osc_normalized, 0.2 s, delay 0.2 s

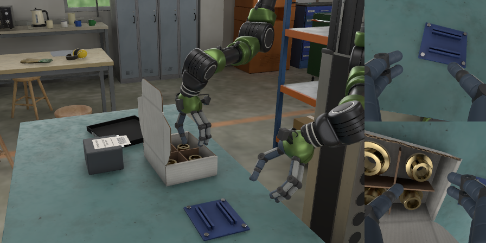R 547 31 100, -2 26 -97, -35 90 25, 65, tips 0 -42 146, 12 40 147, -12 40 147. L 504 356 108, 68 -1 -74, 6 -100 7, 67, tips 0 43 145, 12 -41 147, -12 -41 147. Base. Camera 977 989 562, -35 -86 -36, -92 38 -1

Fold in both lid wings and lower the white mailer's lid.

[0.013, -0.075, 0.025, 0.143, 0.125, -0.408, -0.09, 0.000, 0.000, 0.000, 0.000, 0.000, 0.000, 0.000, 0.000, 0.000, 0.210, -0.265, 0.077, -0.074, 0.070, -0.221, -0.07, 0.000, 0.000, 0.000, 0.000, 0.000, 0.000, 0.000, 0.000, 0.000, 0.000, 0.000, 0.000]
